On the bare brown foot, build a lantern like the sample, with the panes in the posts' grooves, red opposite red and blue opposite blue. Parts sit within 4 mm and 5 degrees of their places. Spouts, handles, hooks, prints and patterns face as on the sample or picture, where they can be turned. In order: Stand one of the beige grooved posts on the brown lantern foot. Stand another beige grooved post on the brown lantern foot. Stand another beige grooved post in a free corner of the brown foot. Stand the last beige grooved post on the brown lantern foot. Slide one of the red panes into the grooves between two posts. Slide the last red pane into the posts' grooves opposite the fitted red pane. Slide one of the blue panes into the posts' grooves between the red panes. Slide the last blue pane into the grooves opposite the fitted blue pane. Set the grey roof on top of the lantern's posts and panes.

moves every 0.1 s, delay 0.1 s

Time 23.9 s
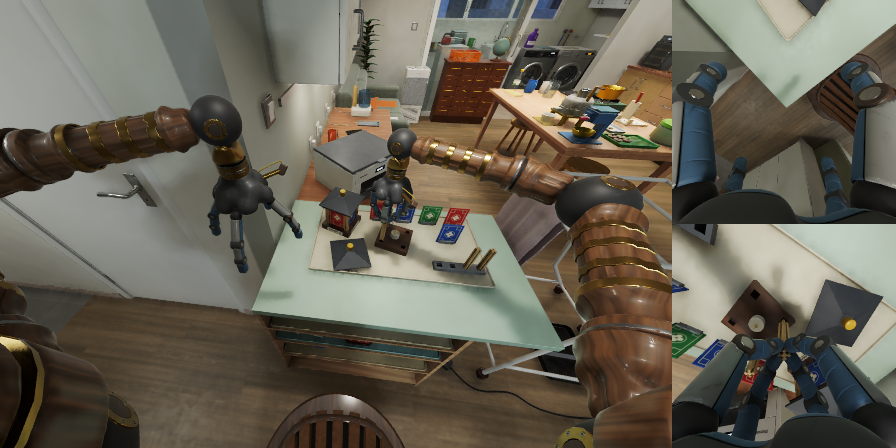C545 R545642401500600500408500540009t500486678i514500678m500514678r486500678e623568331 L447608351500600500600500496195t500610679i610500679m500390679r390500679e352549309

R501505499
R501503499
R501502499
hold
hold
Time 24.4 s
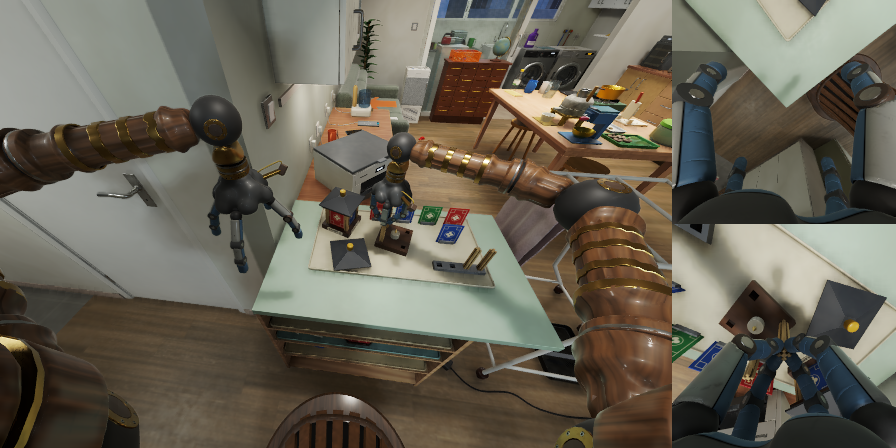C545 R546644401500600500408500540009t500486678i514500678m500514678r486500678e623570331 L447608351500600500600500496195t500610679i610500679m500390679r390500679e352549309

R501504499
R501509498500500501500
R501513498
R502516498e498507501
R502517499500500500500
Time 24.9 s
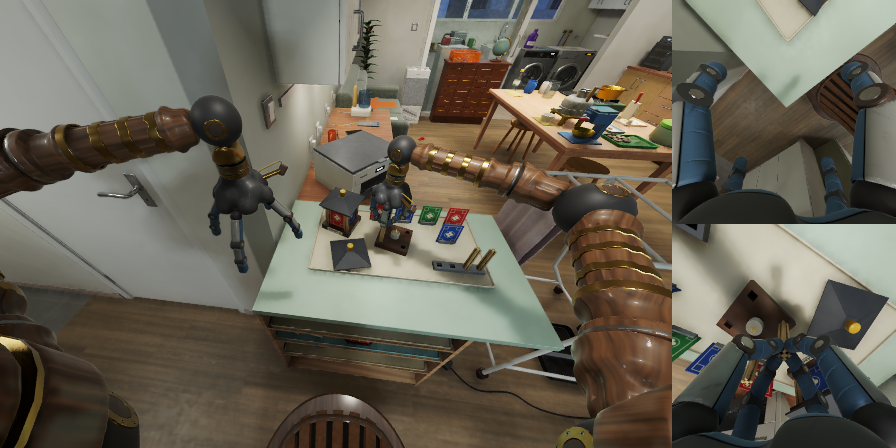C545 R546647402499600500408499540008t500486678i514500678m500514678r486500677e624572331 L447608351500600500600500496195t500610679i610500679m500390679r390500679e352549309

R502516499
hold
Rt500526482i463500470
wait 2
R501507499t500513492i479500488m500480488r520500488
R501502499t500499500i499500500m500499500r501500500
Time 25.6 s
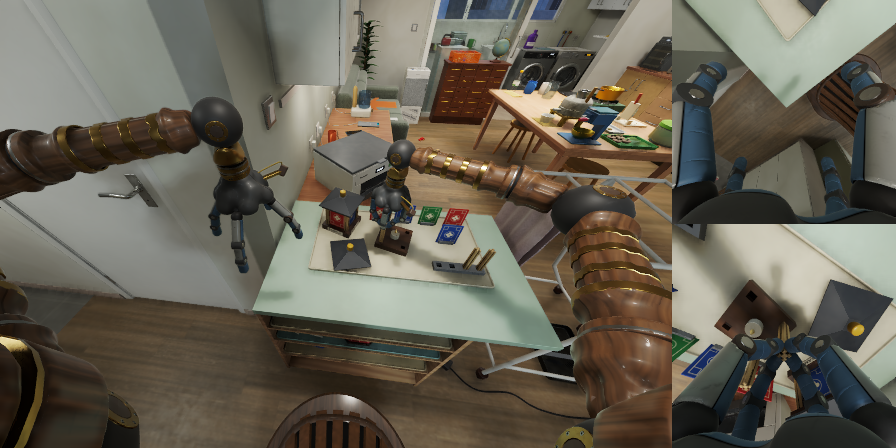C545 R546649402499600501408499539008t500486678i514500678m500514678r486500677e624573331 L447608351500600500600500496195t500610679i610500679m500390679r390500679e353549310

Ri501500500m500501500r499500500
R502503498t500499500r499500500
Rt500499499i501500499m500501499r499500499
Rt500498499i502500499m500502499r498500499
Rt500492500i509500500m500508500r492500500
